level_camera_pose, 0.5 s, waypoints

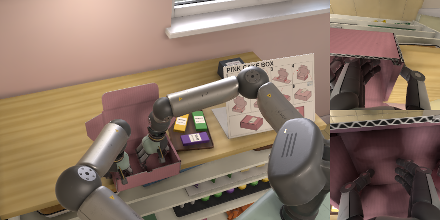R -15 1037 877, -10 99 11, -93 -5 -37, 47, tips 0 -34 145, 23 34 147, 0 31 147, -23 31 146. L -144 1033 800, -6 97 23, -93 2 -35, 21, tips 0 21 143, 23 -19 146, 0 -17 146, -23 -16 146. Base. Camera 1920, 2 67 75, 100 -3 0
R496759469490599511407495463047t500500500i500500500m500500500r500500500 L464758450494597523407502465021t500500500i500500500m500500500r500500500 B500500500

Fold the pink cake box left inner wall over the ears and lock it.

R496762469493599513407498462046t500502499i500507502 L462758449512595530407521470000t500476490i500516496m500517495r500518493
